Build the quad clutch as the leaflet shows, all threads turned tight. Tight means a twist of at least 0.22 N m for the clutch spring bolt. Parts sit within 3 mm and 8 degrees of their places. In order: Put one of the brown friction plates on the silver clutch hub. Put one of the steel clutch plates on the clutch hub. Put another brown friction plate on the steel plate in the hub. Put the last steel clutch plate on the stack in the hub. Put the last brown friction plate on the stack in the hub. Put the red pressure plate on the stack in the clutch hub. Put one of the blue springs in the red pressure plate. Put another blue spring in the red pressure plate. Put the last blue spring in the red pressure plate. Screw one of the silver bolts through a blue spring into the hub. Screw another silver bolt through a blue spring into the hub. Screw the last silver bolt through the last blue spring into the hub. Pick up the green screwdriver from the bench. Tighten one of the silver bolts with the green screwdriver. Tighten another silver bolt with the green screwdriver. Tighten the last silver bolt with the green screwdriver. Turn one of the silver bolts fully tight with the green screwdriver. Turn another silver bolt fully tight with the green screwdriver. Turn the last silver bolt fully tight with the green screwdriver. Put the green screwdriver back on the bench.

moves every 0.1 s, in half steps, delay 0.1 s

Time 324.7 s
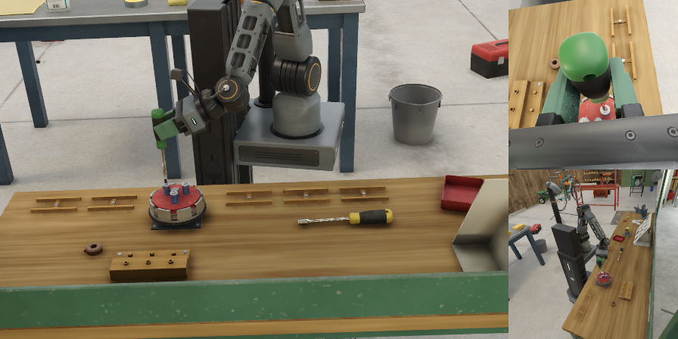C529 R434675611408540495494498600033e509599669

R499508501499538499500
R501508501499536499500
R501508501499538499500
R500508503499538499500
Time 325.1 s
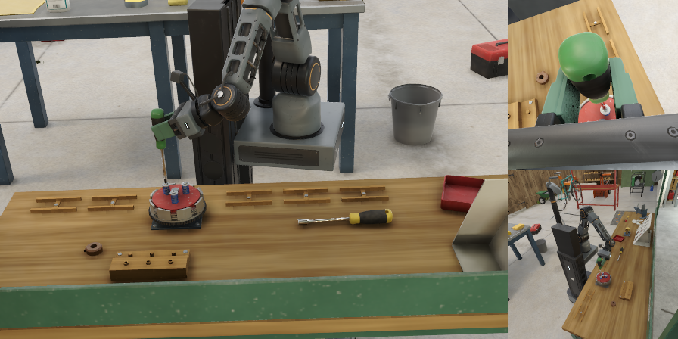C529 R434675611411540523525498597033e506604659

R500508503499536499500
R500508503499538499500
R501508501499538499500
R501508501499538499500
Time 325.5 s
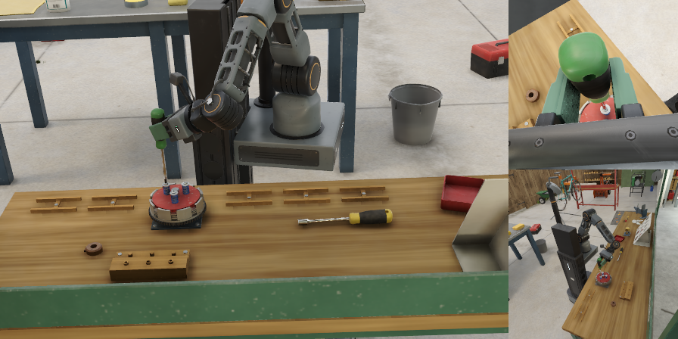C529 R434675611421540546550498587033e502608652

R503508503500538497500
R503508503500538497500
R503508503499538499500
R501508504500538497500
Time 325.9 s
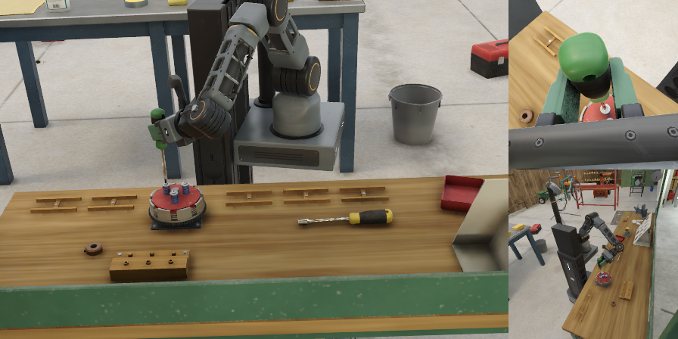C529 R434675611436540565571499570033e498614645

R501508504500538497500
R503508503501538499500
R503508503501538499500
R503508503500536497500
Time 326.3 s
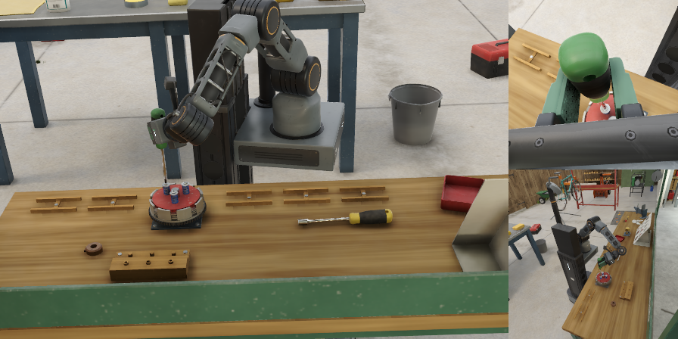C529 R435675612452541578585499552033e494619641

R501508504500532497500
R503508503500524497500
R503508503500516497500
hold
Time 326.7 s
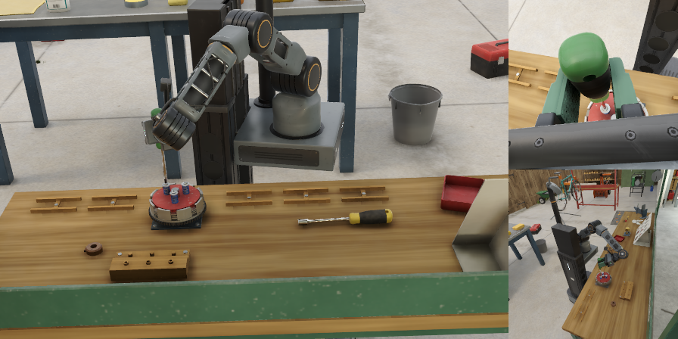C529 R435675612471541587595499532033e489626637

hold
R500500503500500497500
R500492503500496497500
R501480501501492499500
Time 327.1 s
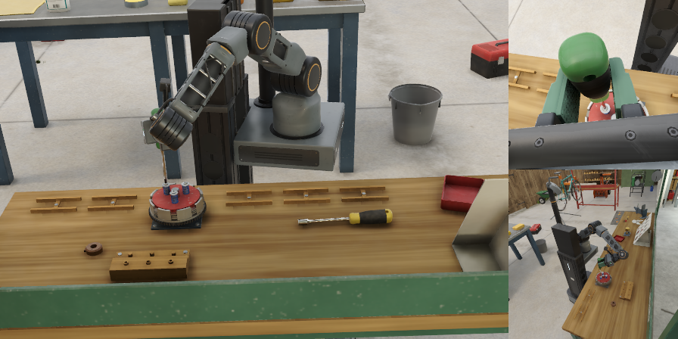C529 R435675612471541586595499532033e489625638

R503474497501486499500
R502484493500476500500
R503494492500466500500
R505496490500454500500
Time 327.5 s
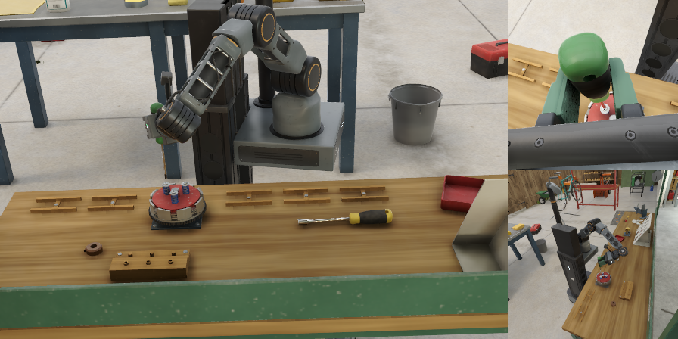C529 R435671611457541581588498548033e493620641

R505496487500444500500
R505496485500440500500
R505498485500438500500
R505498485500436500500
